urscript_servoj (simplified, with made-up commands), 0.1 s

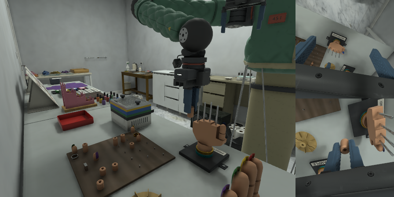R joints 95 42 -115 108 86 -68 -12, 734 -175 1008, 1 0 -100, -98 21 -1, 18. L joints 144 3 -121 128 131 -45 91, 440 -134 1262, 0 0 -100, 0 100 0, 110. Torso joints 835. Base. Camera 1161 32 1167, -72 -64 -27, -66 75 -2
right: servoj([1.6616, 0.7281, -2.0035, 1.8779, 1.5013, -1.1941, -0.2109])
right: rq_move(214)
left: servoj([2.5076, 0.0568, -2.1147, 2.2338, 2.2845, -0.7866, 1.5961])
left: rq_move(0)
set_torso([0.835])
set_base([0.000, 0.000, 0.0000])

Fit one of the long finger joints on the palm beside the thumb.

right: servoj([1.6934, 0.7211, -1.9930, 1.9722, 1.5114, -1.2235, -0.1266])
right: rq_move(255)
left: servoj([2.5059, 0.0544, -2.1166, 2.2329, 2.2829, -0.7845, 1.5968])
set_torso([0.836])
set_base([0.000, 0.000, 0.0001])
